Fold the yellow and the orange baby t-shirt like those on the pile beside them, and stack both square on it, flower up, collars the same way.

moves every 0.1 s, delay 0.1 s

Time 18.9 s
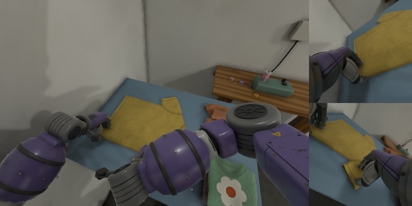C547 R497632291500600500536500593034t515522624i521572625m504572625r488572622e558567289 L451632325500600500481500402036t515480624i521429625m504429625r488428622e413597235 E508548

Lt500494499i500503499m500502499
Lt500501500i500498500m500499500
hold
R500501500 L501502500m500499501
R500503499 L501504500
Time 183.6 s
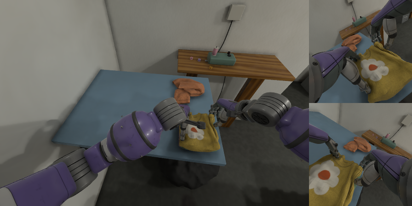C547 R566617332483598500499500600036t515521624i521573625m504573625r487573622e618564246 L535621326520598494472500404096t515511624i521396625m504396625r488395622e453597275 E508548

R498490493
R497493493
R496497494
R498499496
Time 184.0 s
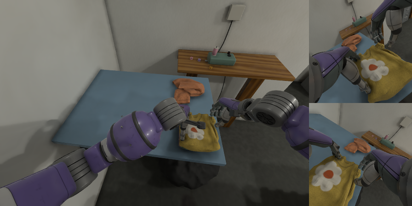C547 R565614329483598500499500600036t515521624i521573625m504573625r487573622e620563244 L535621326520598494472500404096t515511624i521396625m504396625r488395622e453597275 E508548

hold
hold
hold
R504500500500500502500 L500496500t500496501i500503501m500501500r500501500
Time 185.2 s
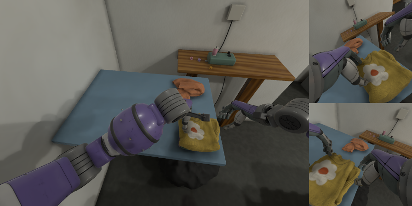C547 R574615327465593500502500600036t515521624i521573625m504573625r487573622e624559236 L536613327520598494472500404056t515489625i521419626m504416625r488417622e455595278 E508548

R515511498501503510500 L511496509497500501500t501485498i500507499m500506499
R514515498501503510500 L515496511497500500500t500499500i500501500m500502500
R512517499501503509500 L517497513498500500500t500492499i500504499m500504499
R507518499500502507500 L519498514498500501500t499506500i500498500m500499500
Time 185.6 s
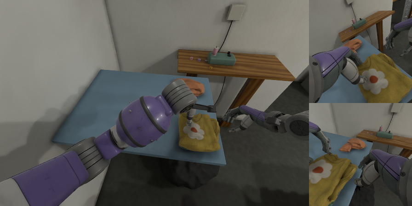C547 R580621326450587503506500600036t515521624i521573625m504573625r487573622e625558232 L542612331519598490472495404047t515483624i521421626m504421625r488419622e462592282 E508548

R503517499500501506500e498505501 L520498515497500501500
R501516500500501505500 L520499514497500501500
R500515500501501503500 L519500513e518486510
R499514500501500502500 L519502512498500500500e514484512
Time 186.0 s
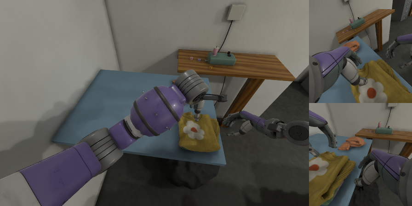C547 R581627326444583504508500600036t515521624i521573625m504573625r487573622e624561233 L550611337517597486472491404052t515487624i521420626m504420625r488419622e471586287 E508548

R499511500500500502500 L518504511498500500500e512482513
R499507500 L518506511498500501500e512481513
L516507510498500501500e511482511
L513508508e510486508
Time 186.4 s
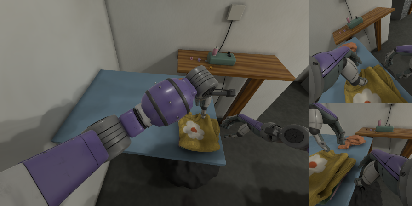C547 R581630326443582504508500600036t515521624i521573625m504573625r487573622e623563233 L558613341516597482472487405052t515487624i521420626m504420625r488419622e477579292 E508548

L509508505499500500500e507491504
L505509503e503495502
L502510501e500497502
L501511500e498499502
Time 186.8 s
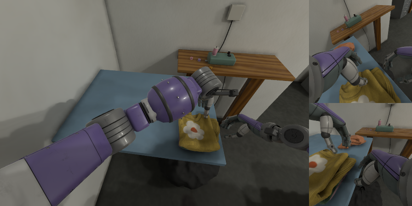C547 R581630326443582504508500600036t515521624i521573625m504573625r487573622e623563233 L560617343516597481472486405052t515487624i521420626m504420625r488419622e479576293 E508548

L500512500e498499501
L500511500e499499501
L500509500e499499501
L500507500e499500501
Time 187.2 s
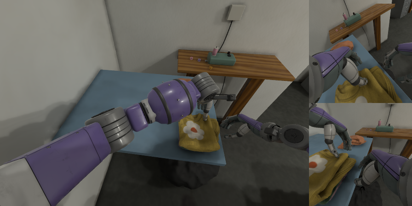C547 R581630326443582504508500600036t515521624i521573625m504573625r487573622e623564233 L560622343516597481472486405052t515487624i521420626m504420625r488419622e478575294 E508548

hold
hold
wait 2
Lt500497501i500503500m500502501r500503500
L500500499t500495501i500505500m500505501r500505500e498497503
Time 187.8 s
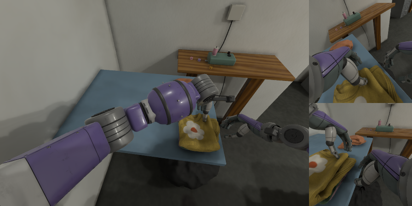C547 R581630326443582504508500600036t515521624i521573625m504573625r487573622e623563233 L561622343516597481472487405051t515487624i521420626m504420625r488419622e478575294 E508548

L500500498t500495500m500505500r500505500e497495504
L500500498t500495500i500505500m500506500r500505500e497495504
Lt500495500i500506500m500506500r500505500e498496504
L500501498t500496500i500506500m500505500r500505500
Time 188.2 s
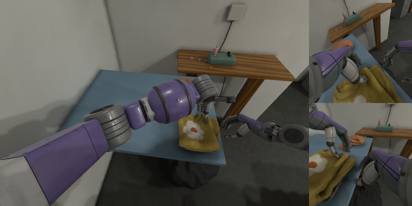C547 R581630326443582504508500600036t515521624i521573625m504573625r487573622e623564233 L561623342516597482472487405038t515480625i521427626m504427626r488426622e477573296 E508548

Lt500495500i500506500m500506500r500506500e498496504
L500500499t500495500i501506500m500506500r500506500
L500499499t500495500i501506500m500506500r500506500e498494504
Lt500495500i500506500m500506500r500506500e498494504
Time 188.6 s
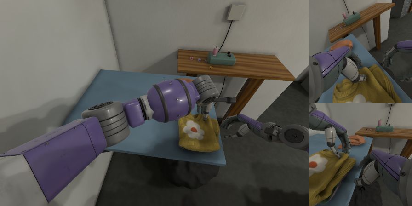C547 R581630326443582504508500600036t515521624i521573625m504573625r487573622e623563233 L561623341516597481472486405025t515475625i521435626m504434626r488433622e476572297 E508548

L500500499t500494500i500506500m500506500r500506500
L500500498t500494500i500506500m500506500r500506500e498495503
Lt500494500i500506500m500506500r500506500e498496503
L500499499t500494500i500506500m500506500r500506500
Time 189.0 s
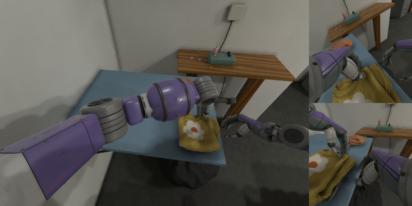C547 R581630326443582504508500600036t515521624i521573625m504573625r487573622e623564233 L561623341516597482472487405011t515468625i521442626m504442626r488440622e475570298 E508548

L500500498t500494500i500507500m500506500r500506500
Lt500493499i500507499m500506499r500506500
L500499498t500493499i500507498m500506499r500506500
Lt500494499i500506498m500506499r500506499
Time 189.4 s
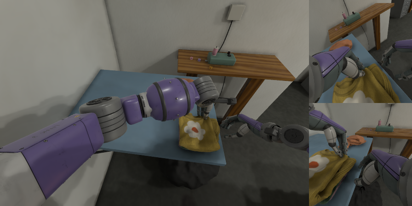C547 R581630326443582504508500600036t515521624i521573625m504573625r487573622e623563233 L561622340516597481472486405000t515463625i521449626m504448626r488448622e475570298 E508548

Lm500506500r500505499
Lt502482493i498510496m501505497
Lt504465484i497520491m501510494r500502500
Lt507455473i496527486m502513491
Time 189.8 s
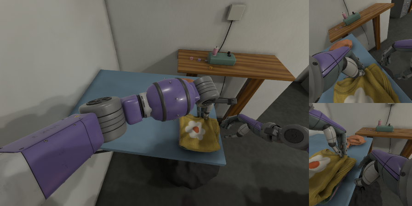C547 R581630326443582504508500600036t515521624i521573625m504573625r487573622e623563233 L561622340516597481472486405000t514462625i521449626m504451625r488452621e475570298 E508548

Li497528485
Lt507458474
hold
L500499500t507459475
L500496499500500499500
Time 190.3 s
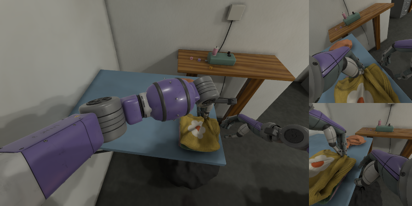C547 R581630326443582504508500600036t515521624i521573625m504573625r487573622e623563233 L561622340516597481472486405000t514458624i522449626m503452624r488453622e475570298 E508548

L499493499501500499500
L498490499502499498500m503513493
L498488499503499498500i496530484
L497488498504500497500
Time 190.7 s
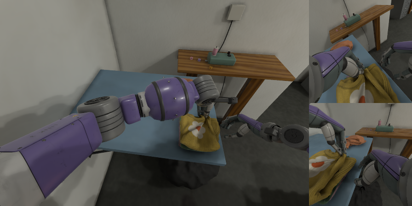C547 R581630326443582504508500600036t515521624i521573625m504573625r487573622e623563233 L560619339518597483472489405000t514457623i522448626m503452625r488453622e472570299 E508548

L497488497504500497500
L496490496504500497500
L496491496504500497500
L496494497504500497500
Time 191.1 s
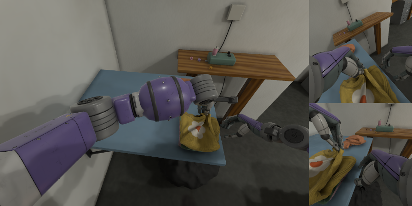C547 R581630326443582504508500600036t515521624i521573625m504573625r487573622e623563233 L559614338522597489472496404000t514456623i522448626m503452625r488453622e467571299 E508548

L497495497503500498500
hold
hold
hold
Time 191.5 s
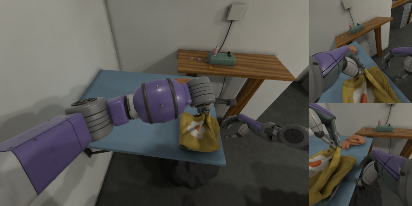C547 R581630326443582504508500600036t515521624i521573625m504573625r487573622e623563233 L558612338525597493472500404000t513456623i522449626m503451625r488453622e465572299 E508548

hold
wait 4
R498500502t500505500i500495500m500496500r500495500 L499498499500500499500
R496500504m500491500 L498496498501500498500
R494500506t500505500i500495500m500496500r500495500 L496495498
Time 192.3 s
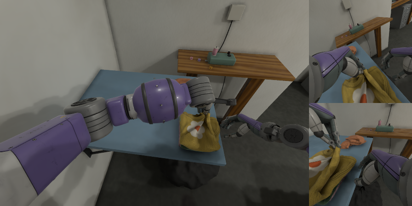C547 R580630327443582504508500600029t515524624i521569625m504569625r487569622e622564234 L558612337526596493472501404000t513455623i522449626m503451625r488453622e464572299 E508548

R494500506t500504500i500495500m500496500r500495500 L495495497501500498500
R494500505t500504500i500495500m500497500r500496500 L496494497501500498500
R494499505r500497500 L496494496501500498500
R494498504t500504499i500497499m500499500 L495493497501500498500e491498502
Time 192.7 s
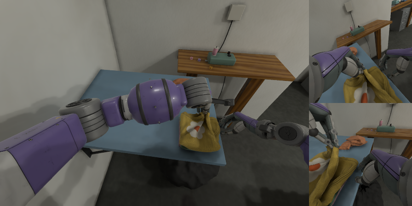C547 R577630330443582504508500600020t515529624i521564625m504564625r487564622e621565236 L556609336528596495472503404000t513455623i522449626m503451625r488453622e461572299 E508548

R495496502t501513496i500492498m500497499 L495494497501500498500
R496492501t500501500i500499500m499500500r500498500 L496495497501500498500
R497488501t500507498i500496499m500498499r500494500 L497496497
R496487501t499494502i500504501m500501501r501500500
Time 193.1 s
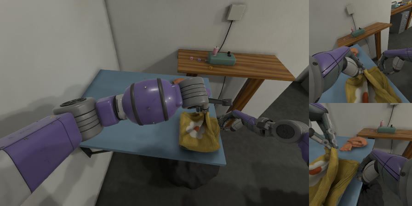C547 R575627330443582504508500600011t516535623i521560625m504563624r487562622e622564236 L554607335531595496472505404000t513455623i522449626m503451625r488453622e458572299 E508548

R495488501r500502500 L500499500
R494489501
R492489501
R491491501
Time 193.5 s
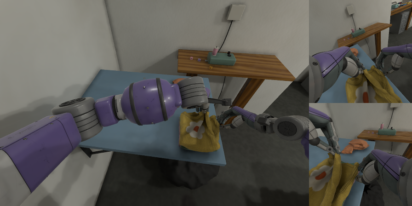C547 R573622331443582504508500600017t515531624i521562625m504563625r487564622e622562236 L554607335531595496472505404000t513455623i522449626m503451625r488453622e458572299 E508548

R490493502
R489496502
R488497502
R488498501
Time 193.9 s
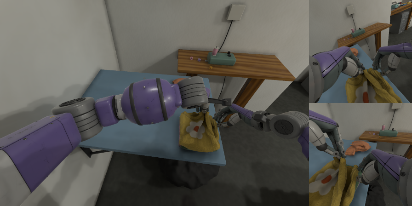C547 R568620331443582504508500600017t515531624i521562625m504563625r487564622e622563237 L554607335531595496472505404000t513455623i522449626m503451625r488453622e458572299 E508548

R489499502
R490500501
R491501501
R492502501
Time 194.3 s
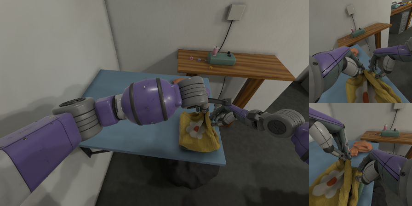C547 R564620332443582504508500600017t515531624i521563625m504563625r487564622e621564239 L554606335531595496472505404000t513455623i522449626m503451625r488453622e458572299 E508548

R492503501
R493503501
R495503500
R497502500
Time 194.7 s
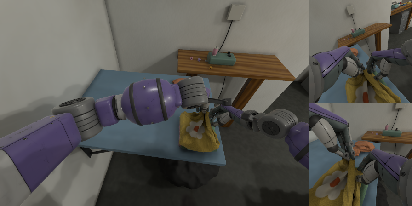C547 R561621332443582504508500600017t515531624i521563625m504563625r487564622e620566240 L554606335531595496472505404000t513455623i522449626m503451625r488453622e458572299 E508548

R499501500
hold
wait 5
L500503502
L501506503499500500500
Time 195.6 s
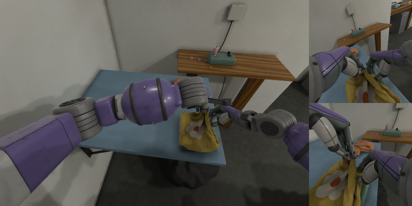C547 R561621332443582504508500600017t515531624i521563625m504563625r487564622e620566240 L554607335531595496472505404000t513455623i522450626m503451625r488453622e458572299 E508548

L502508505497500501500
L502509505496500501500
L502510506497500501500
L502511506497500501500
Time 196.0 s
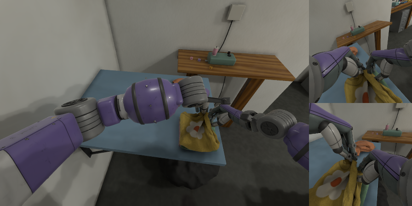C547 R561621332443582504508500600017t515531624i521563625m504563625r487564622e620566240 L555610337530595492472500404000t513455623i522450626m503451625r488453622e460572299 E508548

L502509505497500500500
L502507504498500500500
R503499500 L502506503498500501500
R506499499500500501500 L503505502
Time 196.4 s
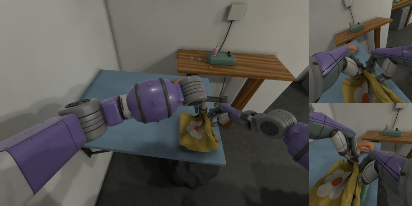C547 R561621332443582504508500600017t515531624i521563625m504563625r487564622e620566240 L556614338529595488472497404000t513455623i522450626m503451625r488453622e462573299 E508548

R509498498 L505504501499500502500
R510498498500500501500e505491497 L507505500499500502500
R512498498 L508505501498500503500
R513498498 L508506501498500503500
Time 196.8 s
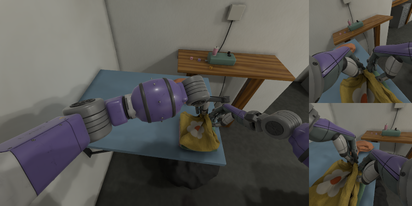C547 R565620332442581504508500600017t515531624i521563625m504563625r487564622e621563239 L558616339527595486472494404000t513455623i522450626m503451625r488453622e466572299 E508548

R514498497500500501500 L509505501498500502500
R514497498 L509505501498500502500
R514498498 L509505502498500502500
R513499497 L509505501498500502500
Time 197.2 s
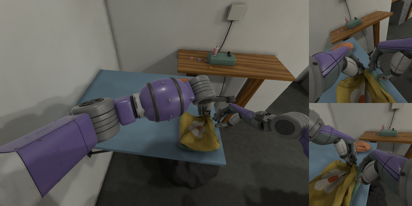C547 R571619331441581505508500600017t515531624i521563625m504563625r487564622e623561236 L561618339523596483472490405000t513455623i522450626m503451625r488453622e472571298 E508548

R512499497 L509505501499500502500e513492501
R511498498 L508503501499500502500e512490503
R510498499 L507502501499500502500e510490503
R508499499 L505503500e508493501
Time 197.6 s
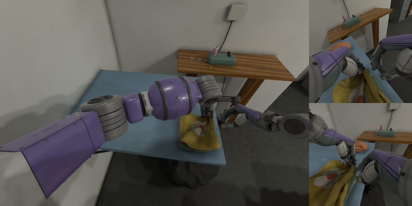C547 R576619330441581505508500600017t515531624i521563625m504563625r487564622e624559235 L565620339521596481472487405000t513455623i522450626m503451625r488453622e477568299 E508548

L503501501e504495501
R501500500
hold
hold
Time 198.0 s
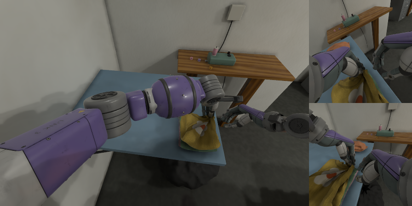C547 R577619329441581504508500600017t515531624i521563625m504563625r487564622e624559234 L566620340520596480472487405000t513455623i522450626m503451625r488453622e478566299 E508548

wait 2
R501498500500500499500t500494500i500506500m500506500r500506500 Lt507466480i496524488m502511494r500497501
R501497501501500498500t500488500i500512500m500511500r500511500 L499500499t504488493i499502498m501496498r500491501e499496502
R502496501501500497500t500488500i500512500m500511500r500511500 Lt502516501i499482501m500481500r498473502e498494504
R502495501501500497500 L499500500t502527502i499480500m501476501r499474500
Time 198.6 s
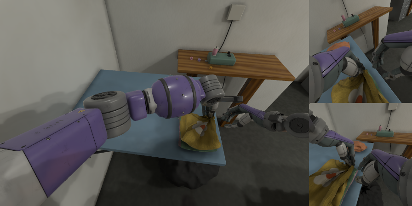C547 R577618330443582505508499600032t515523624i521571625m504571625r487571622e624559234 L566620339520596480472486405000t513454622i522448626m503447626r487447622e477565300 E508548

R503495501501500497500m500503500r500503500 L498501500t503532502i498476498m501479499r500481499e499495504
R503494502502500497500 Lt501519501i499486499m501489500e498493503
R502493502502500496500 L498500500t500506500i500494500r501498499
R502493502502501496500 Lt500499500
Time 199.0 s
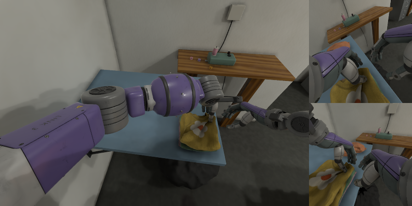C547 R579616330446584507508497600042t515518624i521576625m504576625r487576622e625557234 L565621339520596481472487405045t515484624i521423625m504424625r487424622e477563301 E508548

R503493502502501495500 L499500499m500501500
R503492502502500495500 L499499499
R503492502501500496500 L499494500501500500500
R504492502501500496500 L499489501502500500500
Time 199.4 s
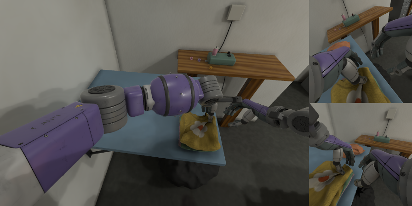C547 R580613331452587510508493599043t515518624i521576625m504576625r487576622e626556234 L565620339520596481472487405043t515482624i521424626m504424626r487424622e476563301 E508548

R504492502502500495500 L499485501504500499500
R503492502502500495500 L497484501505500499500
R503492502502501496500 L494483501506499500500
R503492502502501496500 L492482502507499500500
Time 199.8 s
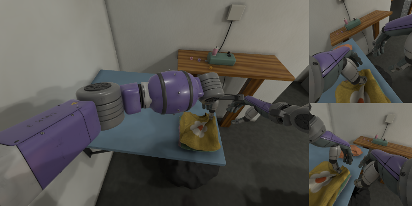C547 R582610332458590512508491599043t515518624i521576625m504576625r487576622e626554233 L564614340521597486472492404043t515482624i521424626m504424625r487424622e473562303 E508548

R502493502502500496500 L489482502508499500500
R502494502501500496500 L485484502508499501500
R502495501501500496500 L483487503507499501500e483493506
R502495501501500497500 L483489503506499501500
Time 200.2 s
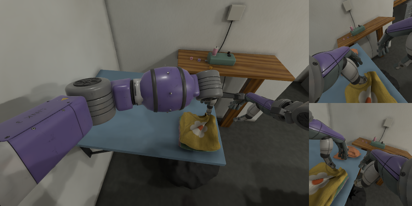C547 R583607333463592514508488599043t515518624i521576625m504576625r487576622e626554233 L559608341520598497474502404043t515482624i521424626m504424625r487424622e468560304 E508548

R502496501501500498500 L483491503506499501500
R502496501501500498500 L486494502504499500500
L491497502502499500500
hold
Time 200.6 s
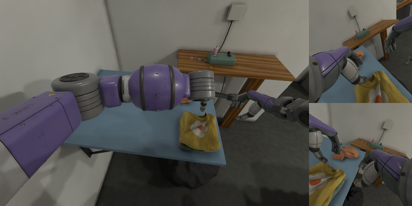C547 R584605333467593515507486599043t515518624i521576625m504576625r487576622e627553233 L552604342520598505476510404043t515482624i521424626m504424625r487424622e461558306 E508548

hold
hold
B504501500
B514505499
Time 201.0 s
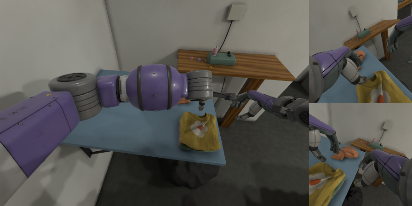C547 R584605334467593516507486599043t515518624i521576625m504576625r487576622e626553233 L552604343520598505476510404043t515482624i521424626m504424625r487424622e461558306 E508548

B529511497
L500502503500500500500 B543516496
L499502505 B552520495
B554521495
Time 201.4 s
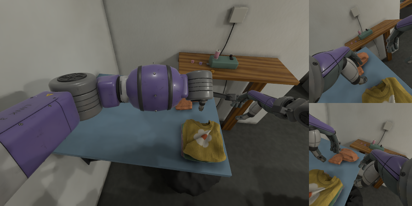C547 R584605333467593516507486599043t515518624i521576625m504576625r487576622e627553233 L552604342519598506476511404043t515482624i521424626m504424625r487424622e461558306 E508548

L500500500 B550519495
B542515496
B529511497
B515505498
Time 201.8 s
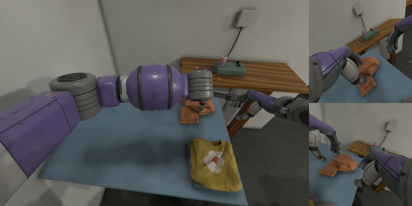C547 R584605333467593515507487599043t515518624i521576625m504576625r487576622e627553232 L552604342520598505476510404043t515482624i521424626m504424625r487424622e461558305 E508548

hold
hold
hold
hold
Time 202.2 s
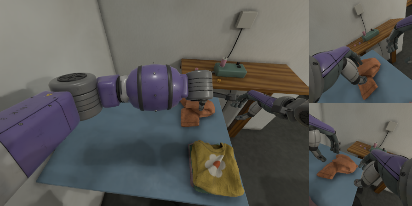C547 R584605334466593516507486599043t515518624i521576625m504576625r487576622e626553233 L552604343519598506476511404043t515482624i521424626m504424625r487424622e461558306 E508548

hold
hold
hold
hold
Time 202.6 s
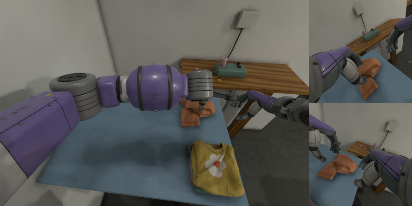C547 R584605333467593516507486599043t515518624i521576625m504576625r487576622e626553233 L552604343519598506476511404043t515482624i521424626m504424625r487424622e461558306 E508548

Le501511496
Le503525490
Le505533485
Le507533482
